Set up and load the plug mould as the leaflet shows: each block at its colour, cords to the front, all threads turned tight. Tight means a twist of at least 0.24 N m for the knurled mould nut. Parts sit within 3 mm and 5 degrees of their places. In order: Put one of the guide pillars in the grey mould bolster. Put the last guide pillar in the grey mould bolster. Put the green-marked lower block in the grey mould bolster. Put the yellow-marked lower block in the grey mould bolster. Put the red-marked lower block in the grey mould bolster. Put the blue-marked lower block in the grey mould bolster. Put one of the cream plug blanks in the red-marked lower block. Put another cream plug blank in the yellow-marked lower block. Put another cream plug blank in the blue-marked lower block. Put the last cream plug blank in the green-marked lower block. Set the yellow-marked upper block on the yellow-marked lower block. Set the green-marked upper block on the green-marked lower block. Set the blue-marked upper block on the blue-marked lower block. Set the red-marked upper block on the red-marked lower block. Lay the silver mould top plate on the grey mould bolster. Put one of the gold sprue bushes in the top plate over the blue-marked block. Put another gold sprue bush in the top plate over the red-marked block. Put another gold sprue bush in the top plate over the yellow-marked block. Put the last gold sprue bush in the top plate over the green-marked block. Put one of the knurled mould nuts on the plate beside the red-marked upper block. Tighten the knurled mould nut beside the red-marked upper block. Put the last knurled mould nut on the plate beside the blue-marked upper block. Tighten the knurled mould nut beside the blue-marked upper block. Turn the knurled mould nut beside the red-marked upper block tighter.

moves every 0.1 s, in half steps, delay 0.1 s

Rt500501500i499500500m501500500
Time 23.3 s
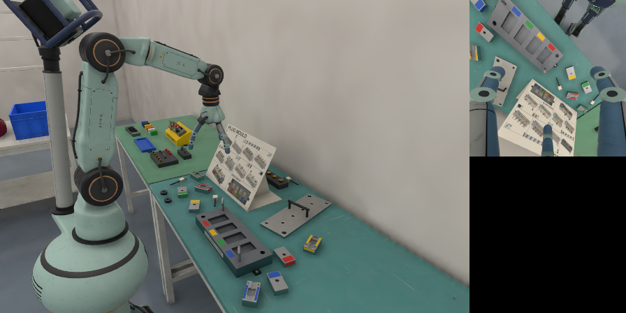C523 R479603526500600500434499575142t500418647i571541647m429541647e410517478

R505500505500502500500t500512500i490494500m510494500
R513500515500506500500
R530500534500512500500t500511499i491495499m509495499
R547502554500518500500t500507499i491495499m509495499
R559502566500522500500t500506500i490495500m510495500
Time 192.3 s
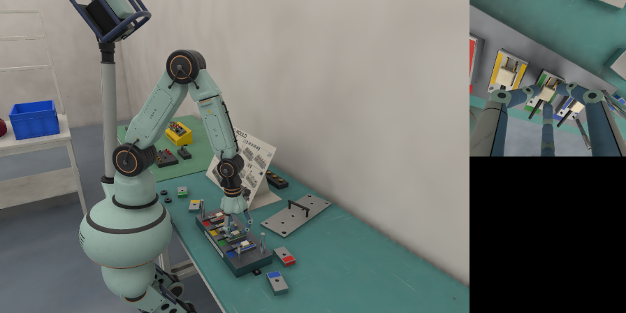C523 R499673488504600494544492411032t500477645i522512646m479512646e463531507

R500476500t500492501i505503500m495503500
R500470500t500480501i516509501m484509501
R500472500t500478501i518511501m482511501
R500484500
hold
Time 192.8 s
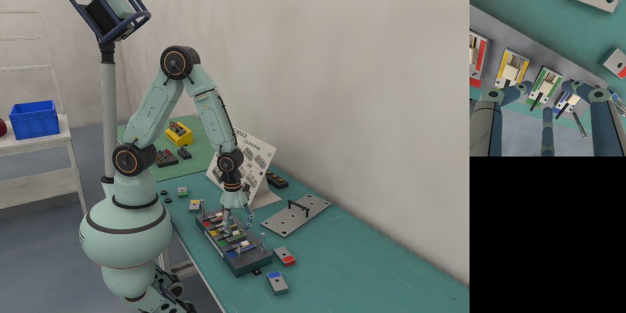C523 R499667488505600494544492411061t500460647i533519647m467519647e458528508

R500500500
Rt500499500
Rm499500500 B499500500
B491499500
B477497500
B463495499
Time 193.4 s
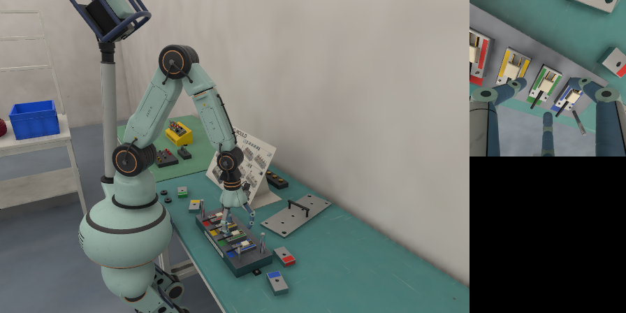C523 R498667487504600493544492411077t500453647i540523647m460523647e456527508

B452494499
B447493499
B448493500
B455494500
B467495500
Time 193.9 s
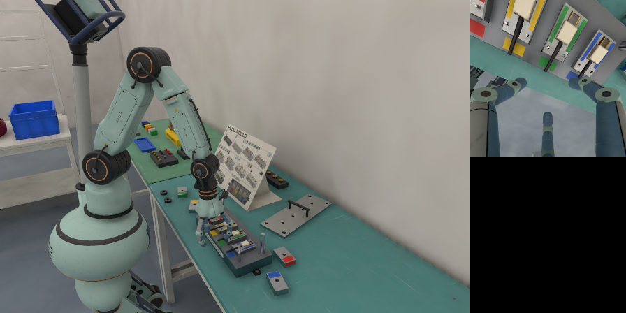C523 R476666472504600494544492410077t500453647i540523647m460523647e435527493

B483498499
hold
hold
hold
hold
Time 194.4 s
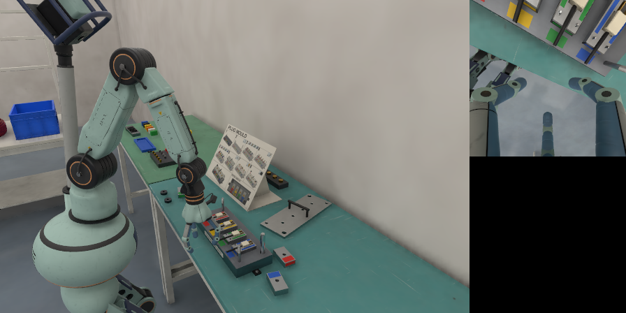C523 R469666467504600494544492410077t500453647i540523647m460523647e428527487

hold
hold
hold
R500484502
R500466508500498500500
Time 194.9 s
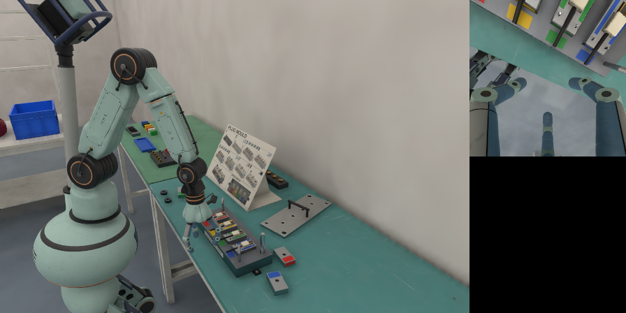C523 R469666467504600494544492410077t500453647i540523647m460523647e428527487

R505448532500488502500
R512440558500478502500
R517454590500470504500
R517476612502462504500
R516490622502456504500
